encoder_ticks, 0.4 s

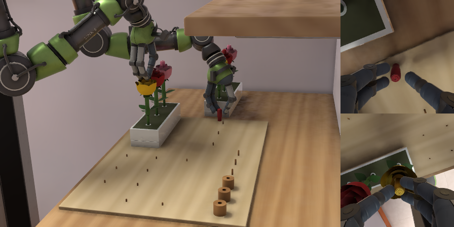R joints -38 2 123 22 -90 151, 379 67 217, 0 0 -100, -28 -96 0, 7, tips 0 -12 145, 12 13 147, -12 12 146. L joints 13 6 89 27 -66 134, 555 280 51, 0 1 -100, 88 -48 0, 21, tips 0 20 145, 12 -19 147, -12 -19 147. Torso joints 768. Base. Camera 797 -1203 546, -25 91 -32, 97 25 -4
1613,2069,3447,2300,1022,3770,7,0,-12,145,12,13,147,-12,12,146,2191,2116,3066,2361,1298,3569,21,0,20,145,12,-19,147,-12,-19,147,768,0,0,2048

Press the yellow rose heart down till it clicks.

1616,2075,3450,2302,1013,3771,0,0,-9,144,12,10,146,-12,10,146,2191,2116,3066,2361,1298,3569,21,0,20,145,12,-18,146,-12,-19,147,768,0,0,2048
